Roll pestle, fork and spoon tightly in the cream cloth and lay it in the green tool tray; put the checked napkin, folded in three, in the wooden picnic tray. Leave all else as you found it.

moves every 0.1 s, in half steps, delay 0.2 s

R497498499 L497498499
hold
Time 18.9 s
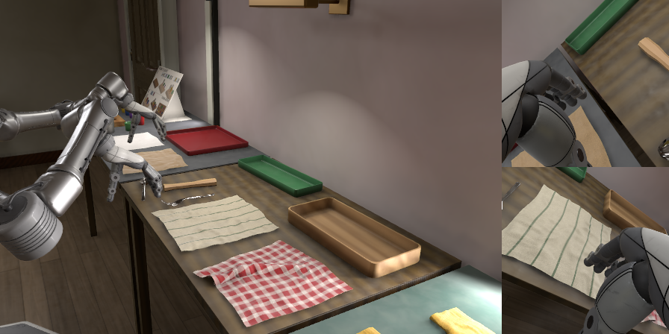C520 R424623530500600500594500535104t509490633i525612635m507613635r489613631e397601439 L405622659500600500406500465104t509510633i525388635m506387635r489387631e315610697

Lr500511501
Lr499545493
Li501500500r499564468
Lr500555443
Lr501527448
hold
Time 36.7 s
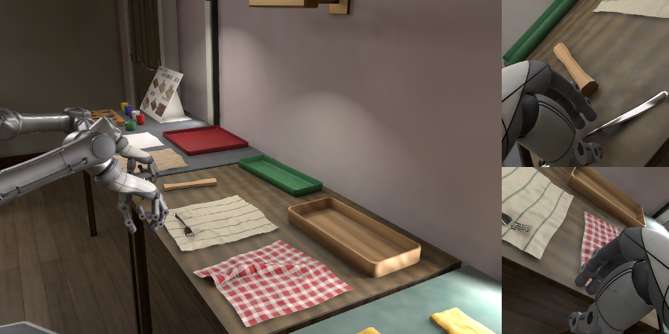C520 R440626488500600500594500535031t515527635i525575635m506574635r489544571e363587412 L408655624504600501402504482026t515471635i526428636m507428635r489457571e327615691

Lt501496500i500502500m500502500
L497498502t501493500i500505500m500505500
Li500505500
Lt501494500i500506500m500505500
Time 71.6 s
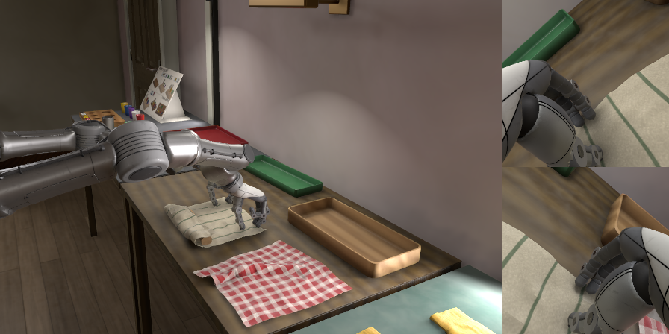C520 R503656549500600500588500548031t515527634i525574635m507574636r489543571e446572463 L480656591500600500412500452032t515473634i525426635m507425635r489457572e370606603

L497504499498500501500
R497502499
Rm500501500 L497504499500500500500
Rt500499500
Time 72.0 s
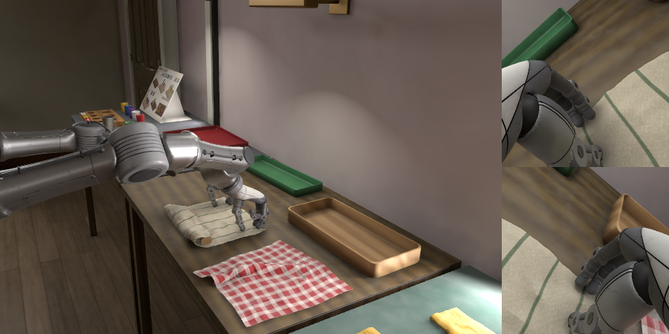C520 R503656549501600501588499548031t515527634i525574635m507574635r489543571e447573463 L480656591500600500412500452031t515473634i525425635m507425635r489457572e370606603

Ri501501500
R499504498 Lt500501500
R497506499 Lt500500501i501499500
R497506499t501503500i500497500m500497500 Lt501496500i500503500m500503500
R497508499t501504500i500496500m500495500 L498506501t501495500i500504500m500505500
Lt501494500
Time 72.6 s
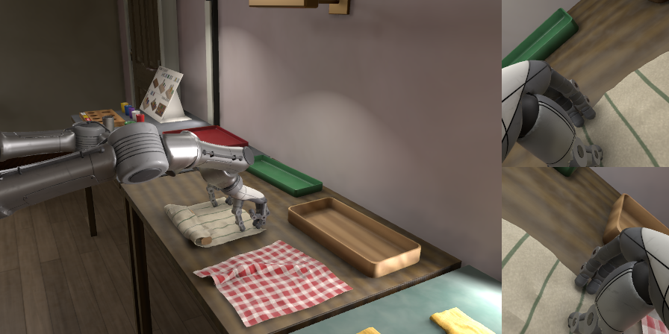C520 R503656549501600501588499548030t515527634i526573635m507573635r489543571e447573463 L480656590500600500412500452029t515472634i526426635m507426635r489457572e370606603

Rt501504500i500496500m500495500 Li500504500m500505500
R499510498t501504500i500496500m500495500 Li500504500m500505500
Rt501504500i500496500m500495500 Lt501493499i500504500m500505500
Rt501505500i500496500m500495500 Lt501492499i500504500m500505500
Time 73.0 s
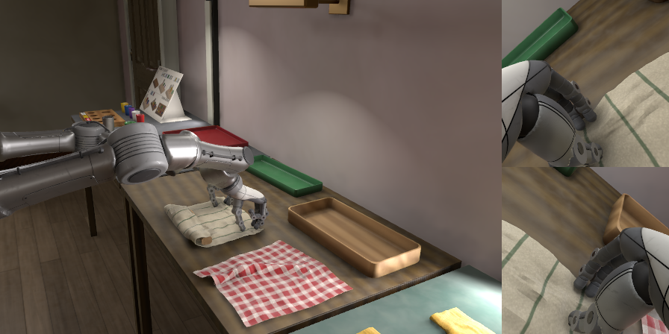C520 R503656549500600501588499548022t515529634i526568635m507567635r489543571e447573463 L480656590500600500412500452022t515471635i526431635m507433635r489457572e370606603

R500510500t501505500i500496500m500495500 Li500504500m500505500
Rt501506500i500496500m500495500 Lt501493499i500504500m500505500
Rt501507500i500496500m500495500 Lt501493499i500504500m500505500
Rt501507499i500496500m500495500 Li500505500m500505500
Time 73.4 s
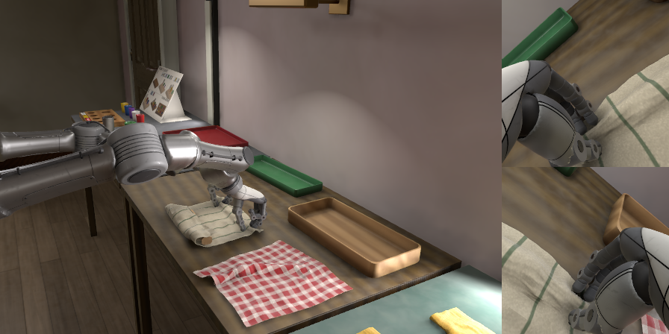C520 R503656549500600500588500548016t515530635i526564635m507562635r489543571e447573463 L480656590500600500412500452014t516467635i526435635m507438635r489457572e370606603

R499508498t501508499i500496500m500495500 Lt501494500i500505500m500505500
Rt501508499i500495500m500495500 L500508500t501495500i500505500m500505500
R500508500i500495500m500495500 Lt501494500i500505500m500505500
Rt501506500i500495500m500495500 Lt501493499i500505500m500505500
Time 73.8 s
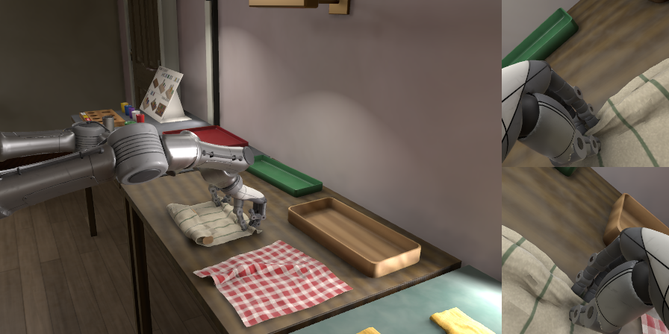C520 R503656549500600500588500548003t516537635i526558635m507555635r489543571e447573463 L480656591500600500412500452004t516463635i526441635m507444636r489457572e371606603

Rt501505500i500495500 L498508501t501492500i500505500
Rt501506500i500496500 Lt502491499i500505499
R499510498t501507498i499498499m499496498 Lt502491499
Rt502516495i498494498m499492496r500501498 L500508500t502489497i499504499m500504498r500500499
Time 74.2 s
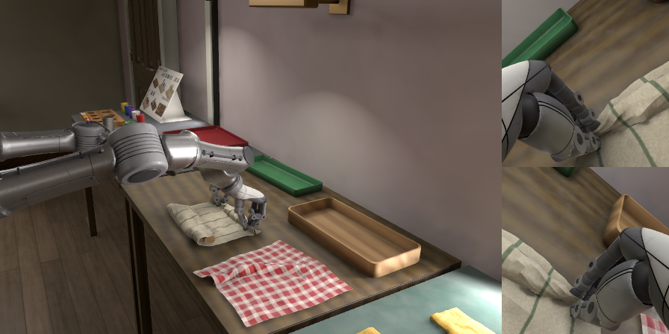C520 R503656549500600501588499548000t516539636i526553636m507553636r489543571e447573463 L480656590500600500412500452000t517461636i526446636m507447636r489457572e370606603

Rt503524491i497490496m498489494r500500497 Lt502481494i497507498m499508496r500500497
Rt503525491i497489496m498489494r500500497 Lt503473490i496511496m499512494
Rt503525490m499489494r500500497 Lt503472489i496512495m498512493r500500497
Rt503525490r500500497 Lt503472489r500500497
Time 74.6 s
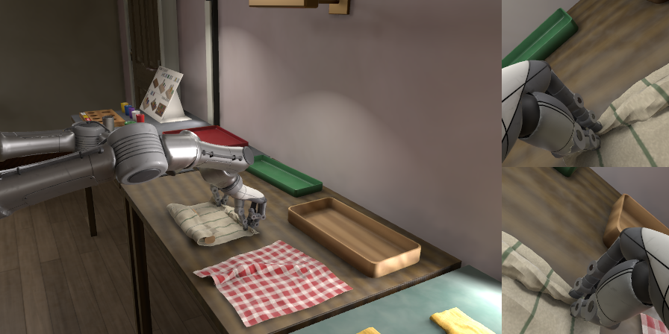C520 R503656549500600500588500548000t517540635i527552635m503549635r489543568e447573463 L480656590500600500412500452000t517460636i526447635m508448636r489457569e371606602

Rt503525490r500500497 Lt504472489r500500497
Rt503525490r500500497 Lt503472489r500500497
R499508498t503525490r500501497 Lt503472489r500499497
Rt503525490r500501497 Lt503472489r500499497
